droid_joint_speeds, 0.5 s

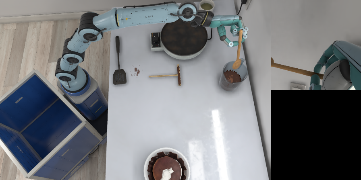R joints 48 28 -2 57 -41 27 -25, 783 -740 1260, -20 -89 -41, 94 -29 17, 0, tips 21 42 128, 22 67 131, 8 54 75, -12 51 67, -26 50 61. Camera 111 -906 2212, 22 33 -92, 70 -71 -9

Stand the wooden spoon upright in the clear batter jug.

[-0.04, -0.06, 0.15, 0.14, -0.44, -0.07, 0.35, 1.00, 0.000, -0.002, 0.002, 0.000, 0.002, 0.002, 0.000, 0.001, 0.002, 0.000, 0.000, 0.003, 0.002, 0.000, 0.002]
